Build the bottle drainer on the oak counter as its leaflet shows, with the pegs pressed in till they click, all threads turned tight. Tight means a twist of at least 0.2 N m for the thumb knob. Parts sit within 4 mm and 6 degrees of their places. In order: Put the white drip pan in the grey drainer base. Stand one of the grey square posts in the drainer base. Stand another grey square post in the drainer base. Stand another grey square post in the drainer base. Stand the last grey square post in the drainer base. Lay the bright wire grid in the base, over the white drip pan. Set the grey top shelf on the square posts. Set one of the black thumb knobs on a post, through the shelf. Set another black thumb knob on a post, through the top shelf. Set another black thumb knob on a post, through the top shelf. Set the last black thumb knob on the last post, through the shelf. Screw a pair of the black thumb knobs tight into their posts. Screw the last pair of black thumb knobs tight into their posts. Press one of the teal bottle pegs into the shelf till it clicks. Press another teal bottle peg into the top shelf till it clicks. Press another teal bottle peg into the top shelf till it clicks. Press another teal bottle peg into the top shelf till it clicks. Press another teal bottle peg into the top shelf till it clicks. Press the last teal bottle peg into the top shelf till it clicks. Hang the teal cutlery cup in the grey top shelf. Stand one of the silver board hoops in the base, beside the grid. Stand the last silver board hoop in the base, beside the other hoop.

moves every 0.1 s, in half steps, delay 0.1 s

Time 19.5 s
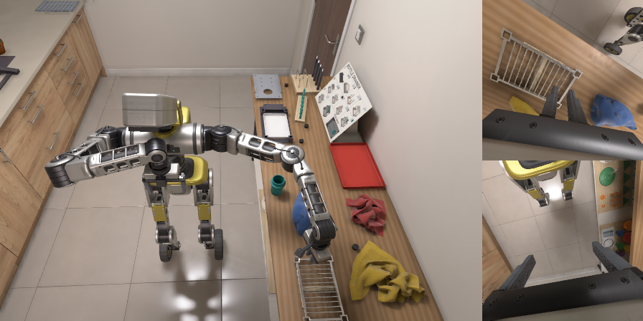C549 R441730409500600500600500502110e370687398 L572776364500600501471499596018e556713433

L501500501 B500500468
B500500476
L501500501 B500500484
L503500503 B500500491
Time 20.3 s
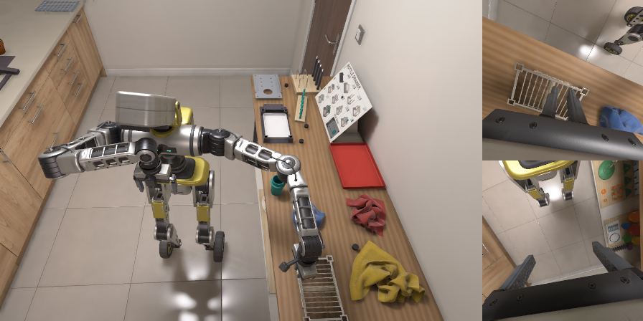C549 R435730410500600500600500493110e364687405 L563776355500600501479499598018e552713425

B471500500
B464500500
B459500500
B453500500
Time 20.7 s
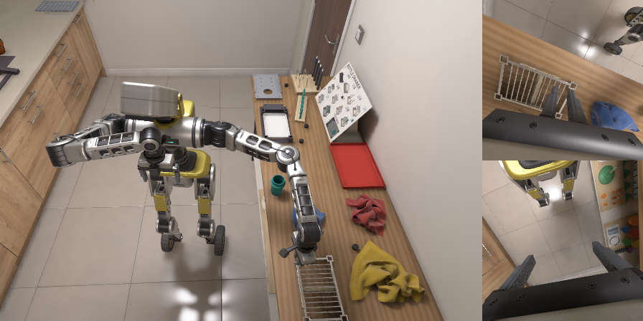C549 R436730425500600500600500494110e365687421 L564776371500600501479499598018e553713441

B448500500
B443500500
B438500500
B434500500
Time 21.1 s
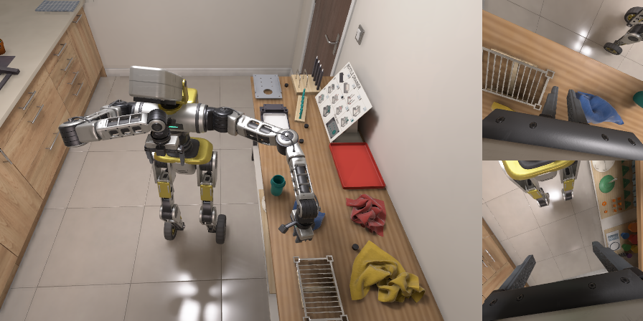C549 R438730450500600500600500494110e367687445 L566776395500600501479499598018e555713465

B432500500
B430500500
B428500500
B427500500
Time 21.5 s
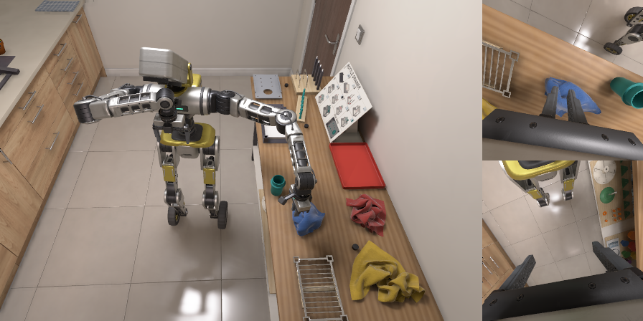C549 R440730476500600500600500494110e368687467 L567776421500600501479499598018e556713487

B427500500
B428500500
B430500500
B432500500
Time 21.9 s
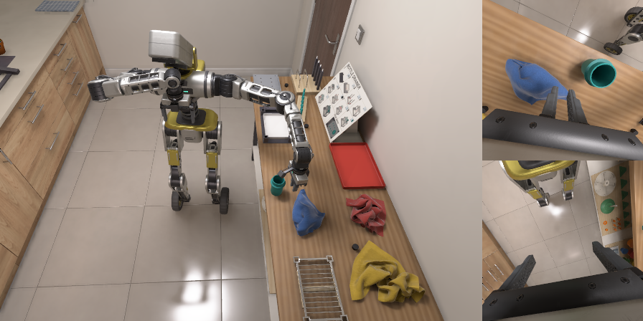C549 R442730511500600500600500494110e371687506 L570776456500600501479499598018e558713526

B434500500
B437500500
B442500500
B447500500
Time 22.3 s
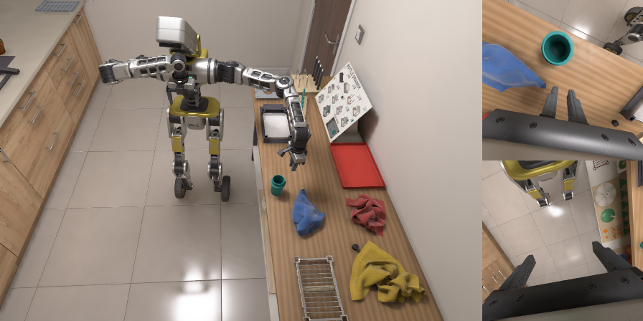C549 R444730539500600500600500494110e373687533 L571776483500600501479499598018e560713554

B452500500
B458500500
B464500500
B470500500
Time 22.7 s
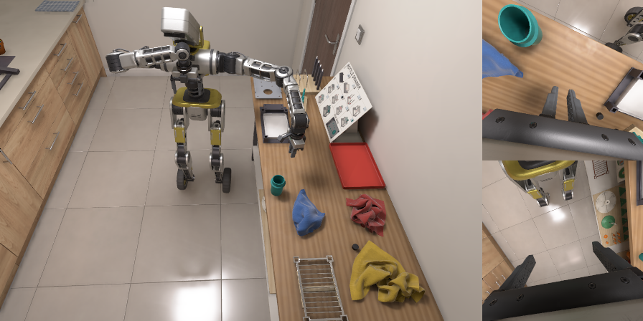C549 R445730555500600500600500494110e374687548 L572776500500600501479499598018e561713569

B477500500
B485500500
B492500500
B498500502
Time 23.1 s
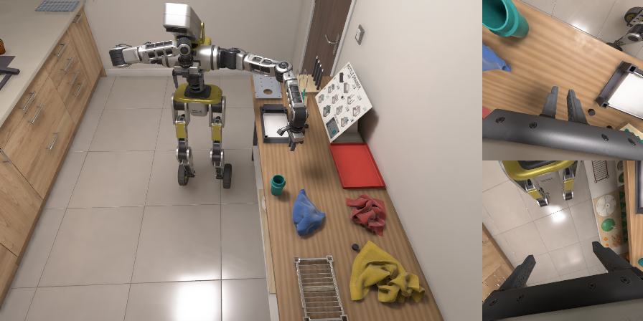C549 R445730564500600500600500494110e374687559 L573776509500600501479499598018e562713579

B500500508
B500500518
B500500527
L503500503 B500500536
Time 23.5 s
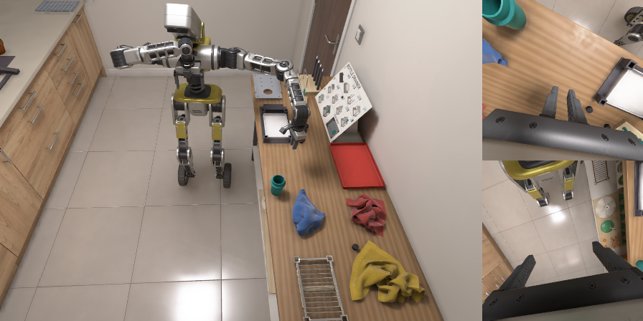C549 R448730564500600500600500497110e376687558 L577776514500600501476499597018e563713582

B500500544
L501500501 B499500552
R501500501 B499500559
L500500503 B500500565
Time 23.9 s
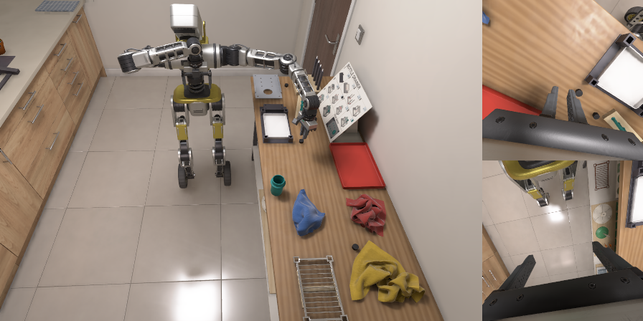C549 R457730565500600500599500511110e386687550 L593776534500600501462499593018e569713598

B500500570
R501500499 L500500500 B500500574
B500500578
L501500501 B500500581
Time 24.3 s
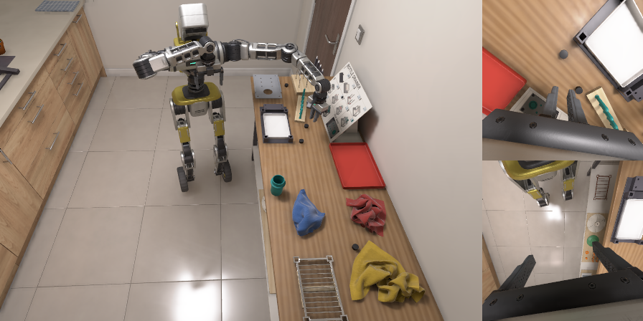C549 R474730571500600500594500535110e411687538 L613776573499600501441499581018e574713633

B500500582
B500500582
B500500582
B500500580
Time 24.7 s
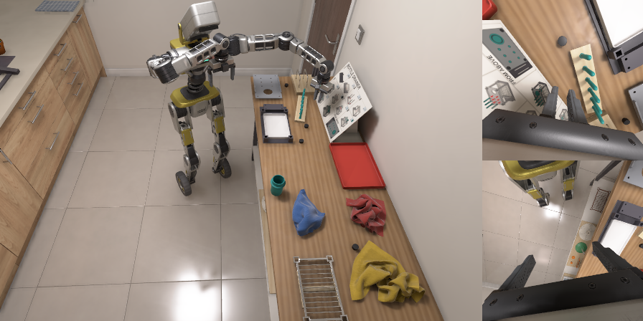C549 R488730580500600500582500557110e436687533 L622776617499600500423499564018e570714665

B500500577
B500500573
B500500569
B500500563
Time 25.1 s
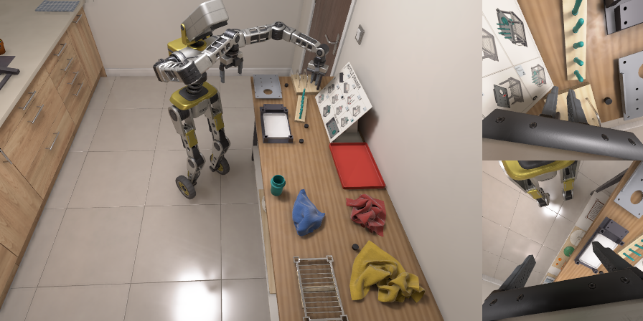C549 R499730592500600500568500574110e458687533 L622776657499600500411499545018e560714692

B500500556
B500500549
R499500499 L500500497 B500500541
B500500532
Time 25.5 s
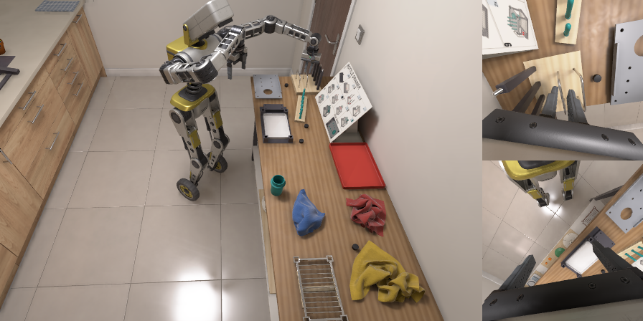C549 R504730600500600500557500582110e470687536 L617776681499600500405499533018e552714706

L500500497 B500500523
B500500514
L500498497
hold
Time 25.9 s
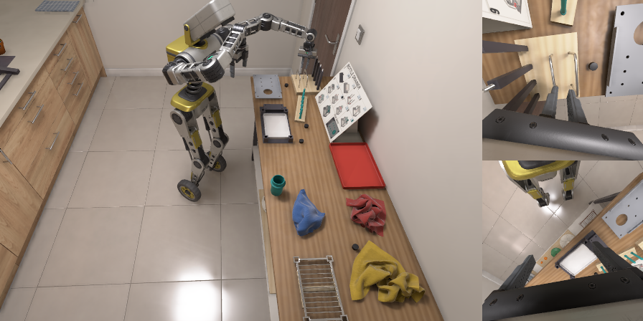C549 R506730603500600500552500585110e478687538 L614776691499600500404499527018e546713714

hold
hold
R500500500
hold
hold
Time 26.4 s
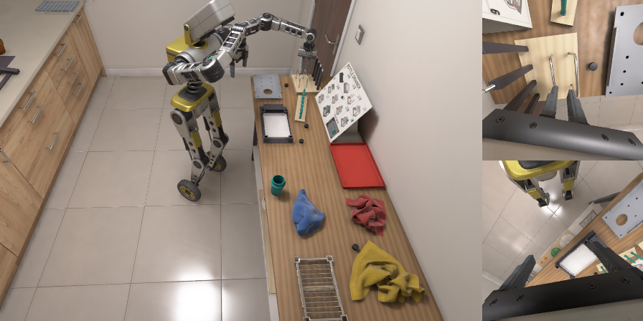C549 R506730603500600500552500585110e477687538 L614776691499600500404499527018e546713714

R495504473500514500500 L507494493504514499517
R488506444500528500500 L515488484508528497500
R483510414500542500500 L524482476511542494500
R480512400500550500500 L529478473513552493500
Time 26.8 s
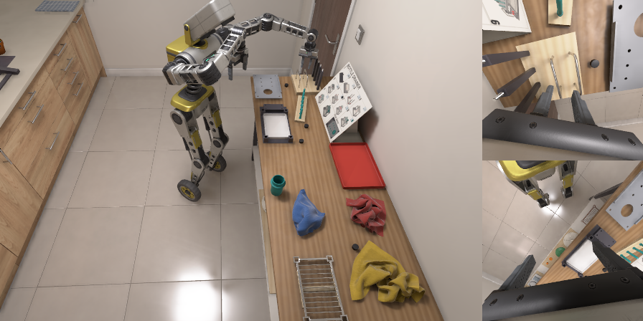C549 R504731592500600500567500574110e471689530 L617774688502600505410499544035e548712710

R478512396500552500500 L531476471511556491500
R477512394500552500500e416516441 L532476470513556490500
R478514393499554501500e414518448 L533476468511556488500
R478512393499554501500e416522455 L533476468510556487500
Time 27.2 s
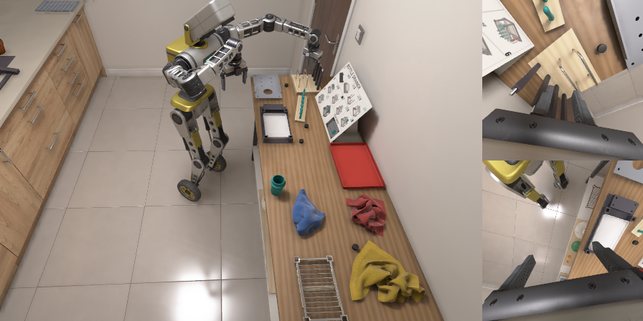C549 R499734570500600500591499543110e453693516 L624769681512599511436499577035e551711704

R480512394500554500500e419526463 L535476467508556486500
R478512396500552500500e423528470 L533476465507554484500
R477514394499552501500e426528476 L532476467504552484500
R478514393499554501500e430526483 L529478470503550486500
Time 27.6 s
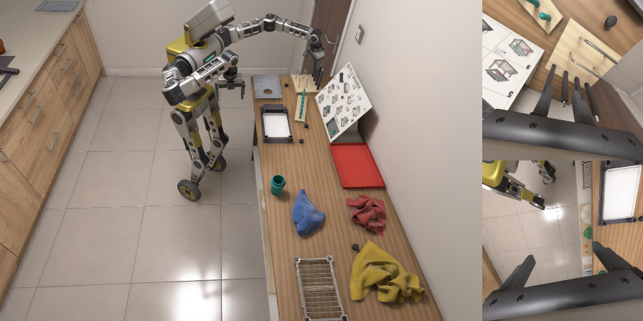C549 R494737547500600501600500504110e435699509 L631764674527596508472500596035e551709702

R480512394497554500500e436522488 L524484476503540489500
R480512394499552499500 L518488481501528493500
R480512394500552500500 L510494490
R477514394499554501500 L501500499499504499500
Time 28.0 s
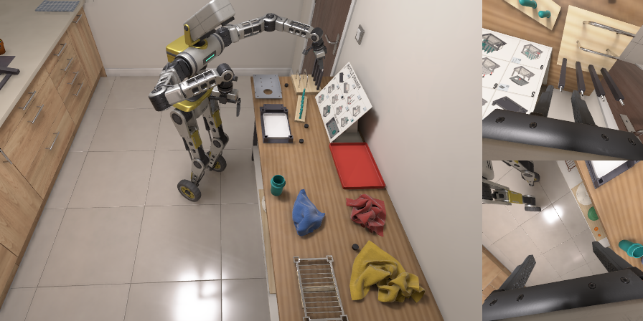C549 R491739527500600501595500469110e425703507 L635761670534594502493500600035e552709702

R480512397499552501500 L500500500
R481512404499548499500
R485510424499538499500
R489508445499526501500
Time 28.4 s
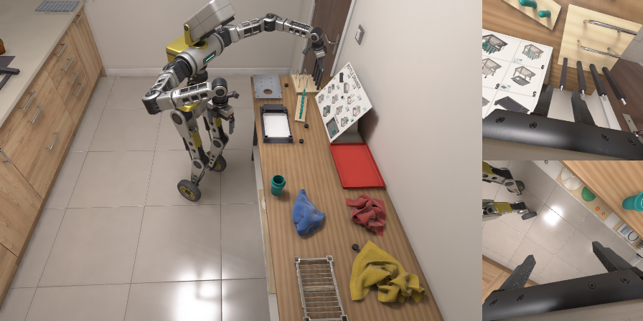C549 R486742505501600501577500437110e417708507 L635761670534594502494500600035e552709702

R495504473499514501500
R500500492
hold
hold
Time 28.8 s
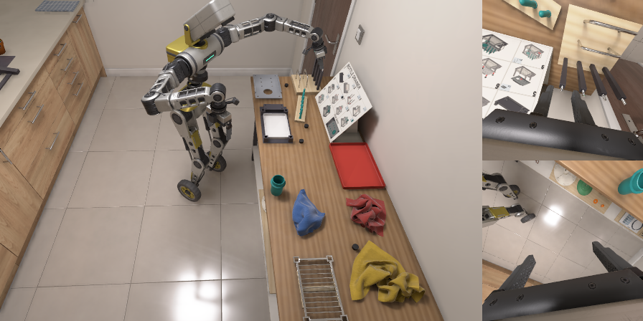C549 R485743500500600500571500430110e416708507 L635761670534594502494501600035e552709702

hold
hold
L508526500
L517550500
L521558501
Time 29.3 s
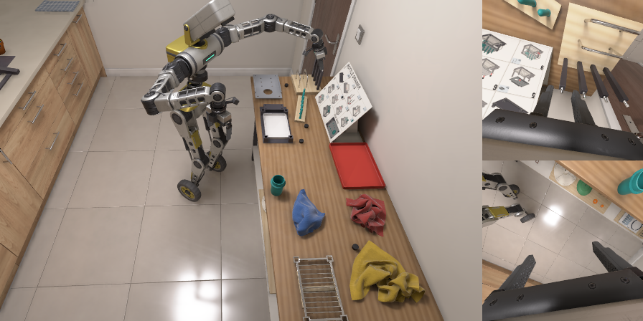C549 R485743500500600500571500430110e416708507 L636766670534594502494500600035e553711700

L520550502501498499500e508514477
L516542501
L513532501500500500500
L507520501
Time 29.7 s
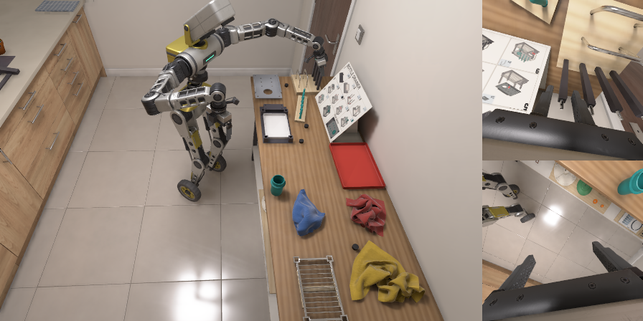C549 R485743500500600500571500430110e416709507 L640775670534594503493500600035e554714696

hold
L499500499
L499500499500500500464
hold
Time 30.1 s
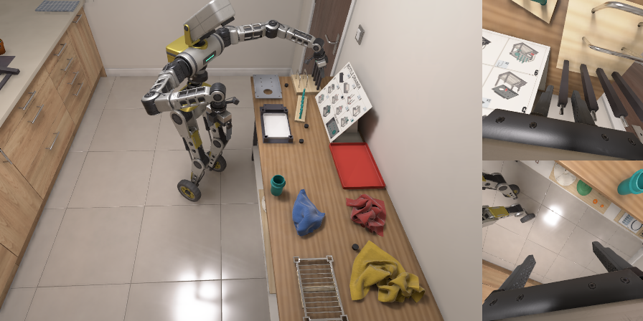C549 R485742500500600500571500430110e416709507 L640776670534594502493500600025e555715695

hold
hold
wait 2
L500478500
L499454499
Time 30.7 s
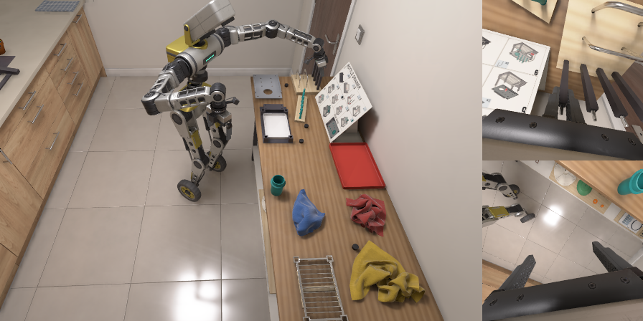C549 R485743500500600500571500430110e416709507 L640776670534594502493500600013e555715695

L494432492
L486424480
L468426458
L452438437
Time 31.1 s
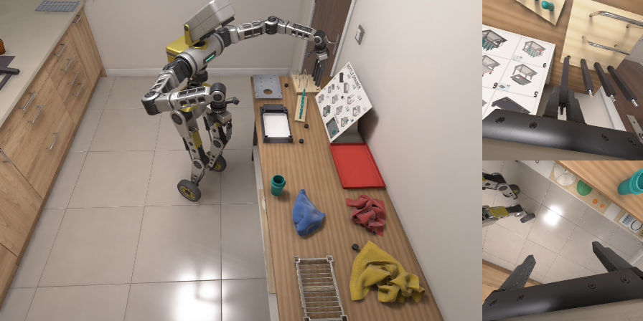C549 R485743500500600500571500430110e416709507 L638762667534594502493500600013e554710696

L441454420500502500500e492466506
L435466415e494468497
L432478412e498474487
L432486409
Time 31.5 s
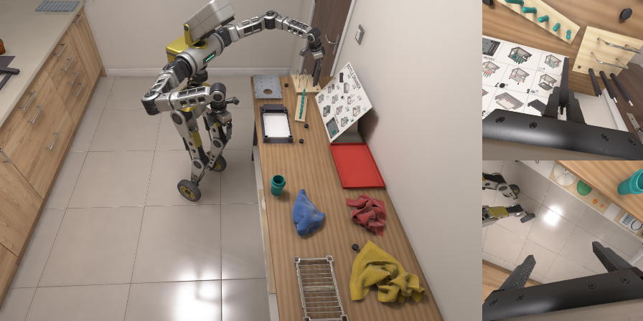C549 R485743500500600500571500430110e416709507 L623752648534594502494500600013e552702697

L433492408
L432496409500502500500
L432498409
L431500411e505482452
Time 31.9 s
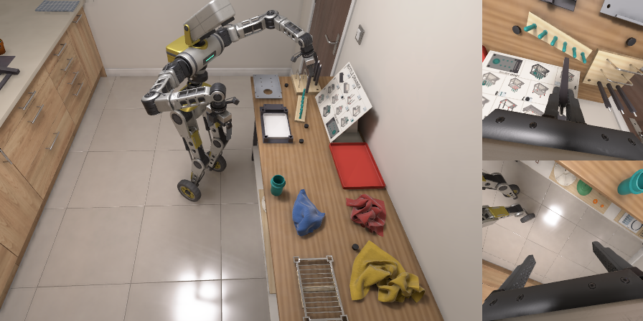C549 R485743500500600500571500430110e416709507 L610751631535594502495500600013e553700692

L432504409e503480445
L432504409500502500500e503484439
L432506409e502490435
L432506409499502501500e499492429
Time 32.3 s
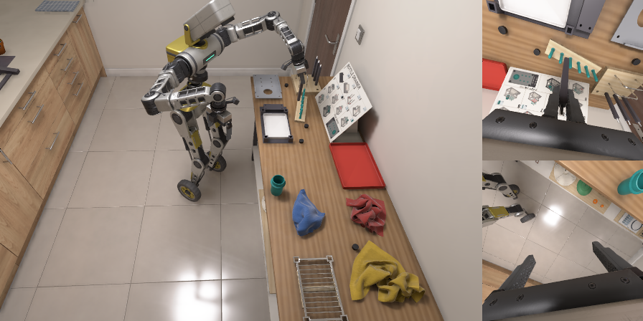C549 R485742500500600500571500430110e416708507 L594752609535594502495500600013e554696677

L432508409e496496427
L432508409e492496422
L433510411500502500500e486496420
L432510409
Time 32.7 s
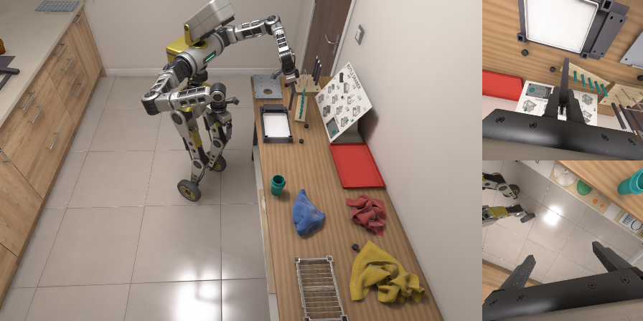C549 R485742500500600500571500430110e416708507 L581753592534594501496500600013e553695664

L431512411
L431512411
L433514411500502500500e463510414
L433518411e456512413
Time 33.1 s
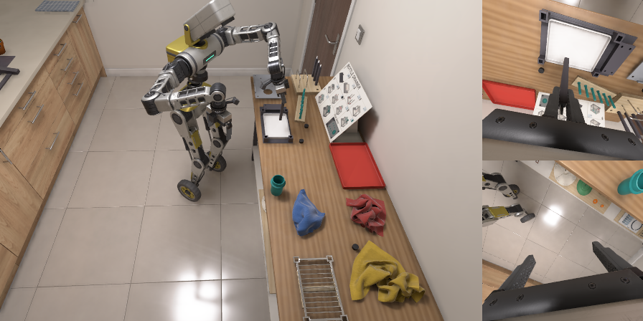C549 R485743500500600500571500430110e416708507 L566756572534594501497500600013e548696646

L436524416e453520419
L442528425e453526427
L461530446e464524448
L477528466499502499500
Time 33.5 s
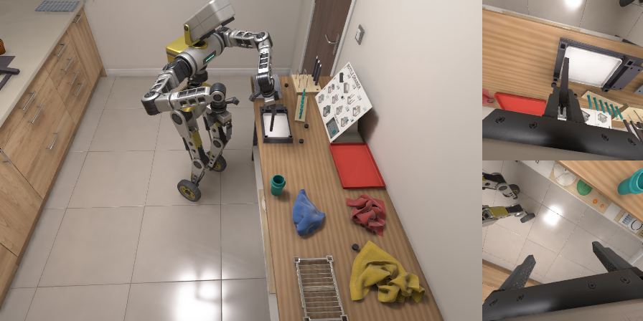C549 R485743500500600500571500430110e416708507 L553761555534594502497499600013e538701628

L488518486
L497506497
L501500501
hold
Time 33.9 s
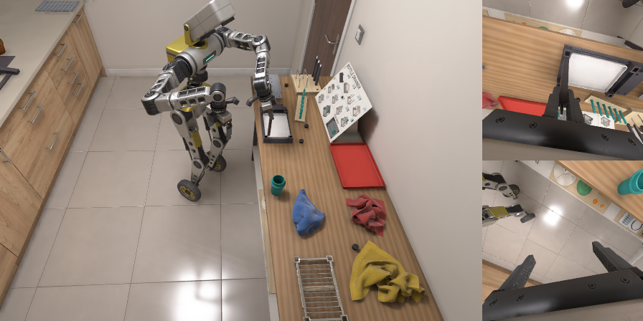C549 R485742500500600500571500430110e416708507 L551764553535594501498500600013e535703624

hold
L497502500
L493506499
L490508499
L492506500
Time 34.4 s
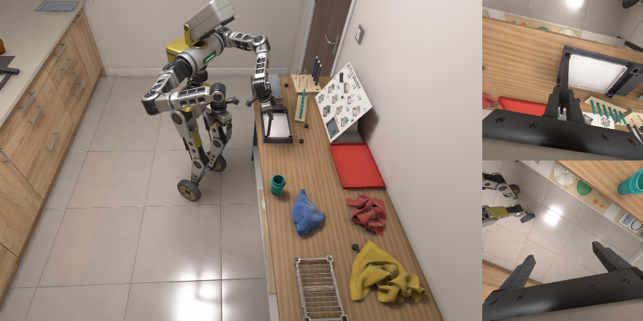C549 R485743500500600500571500430110e416708507 L550766552534594501498500600013e535704623

L492506500
L492506500
L492508500
L494508500
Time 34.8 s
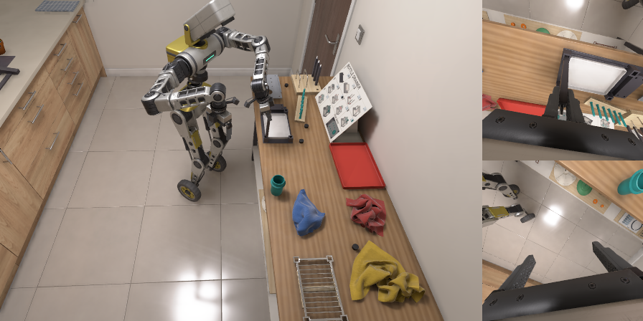C549 R485743500500600500571500430110e416708507 L548767552535594501498500600013e534704623

L497510500
L500512500
L500512500
L500510500
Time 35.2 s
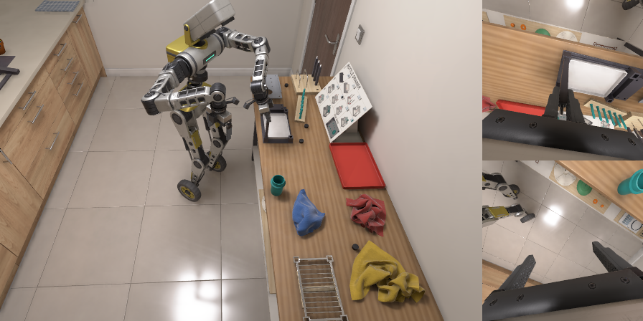C549 R485743500500600500571500430110e416708507 L548769552534594501498500600013e535705623

L500510500
L500512500
L500512500
L500510500
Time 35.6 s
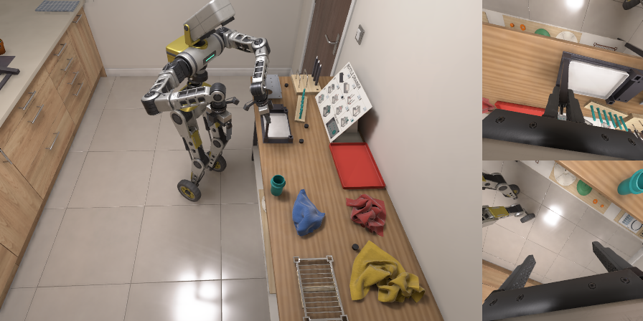C549 R485743500500600500571500430110e416708507 L547772552534594501498500600013e535707623

L500510500
L500510500
L500510500
L500510500
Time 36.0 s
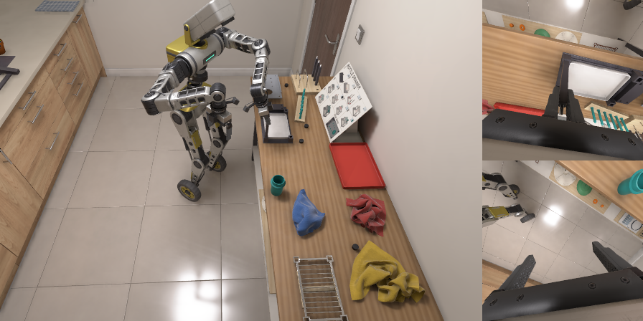C549 R485743500500600500571500430110e416708507 L547774552534594501498500600013e535708623

L500512500
L500512500500500500515
hold
hold
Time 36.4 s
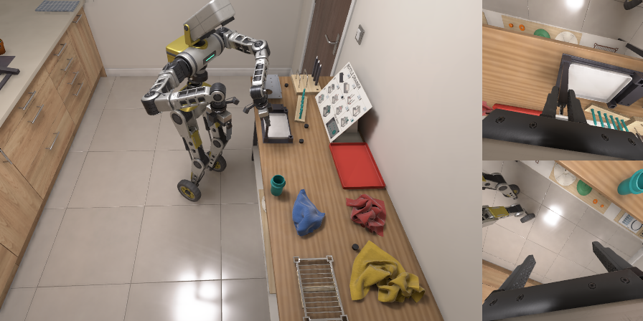C549 R485743500500600500571500430110e416708507 L547776552534594501498500600028e535709622

hold
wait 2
L494478500
L489456500
L492438500e494462506
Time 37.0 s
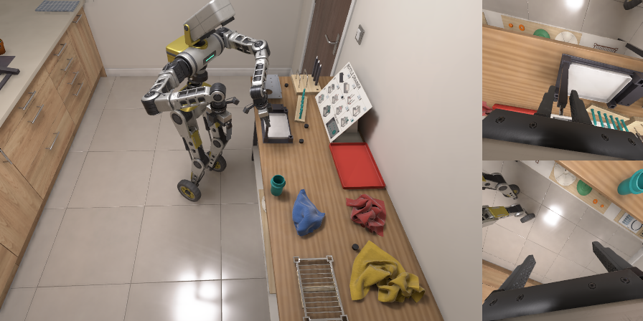C549 R485743500500600500571500430110e416708507 L547775552534594501498500600028e535708622

L500434506e497462509
L516448524e513466527
L532472548500498500508e533476546
L549486570e546478567
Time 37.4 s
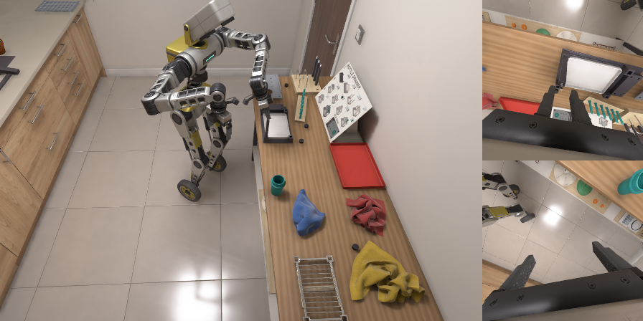C549 R485743500500600500571500430110e416709507 L548762556535594501498500600028e538700628

L559492585e551478583
L561496592
L562498594501498501500
L562500594
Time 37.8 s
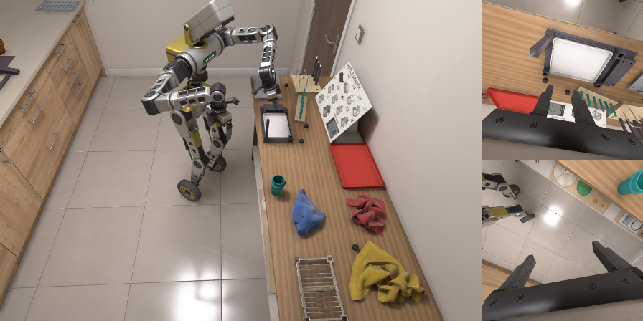C549 R485742500500600500571500430110e416708507 L559760572535594500498501600036e546697642

L562500594
L562500594e521496590
L564500592e514498589
L562500591500498500500e509502586
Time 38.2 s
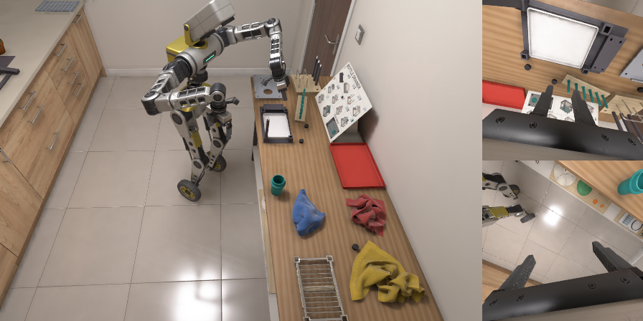C549 R485742500500600500571500430110e416708507 L574760594534594501497500600036e553696667

L561500592e504508585
L562500594e501512582
L562500594e497512578
L564502592e493514574
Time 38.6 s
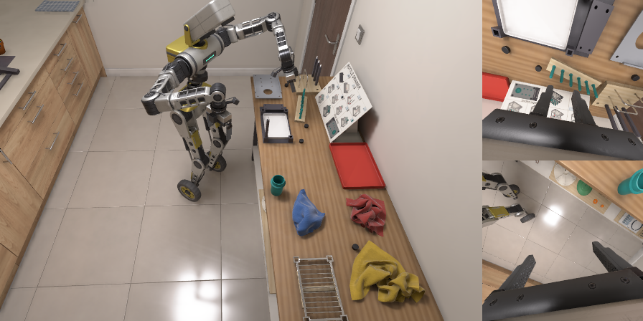C549 R485742500500600500571500430110e416708507 L586760612534594501496500600036e554698681

L564502592500498500500e488514570
L562502594
L561500592501498499500
L561502592
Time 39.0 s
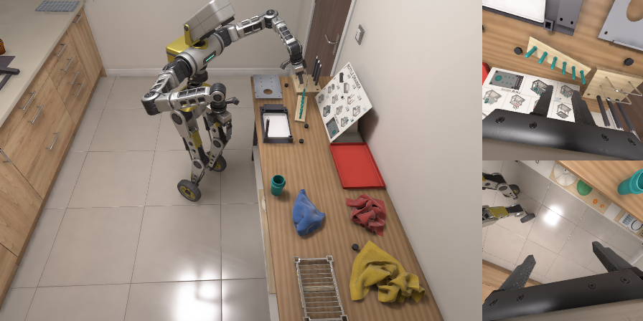C549 R485743500500600500571500430110e416709507 L600760632534594501495501600036e552701697

L562502591
L562502594e487512537
L562500594500498500500e489508528
L562500594500498500500e492512523
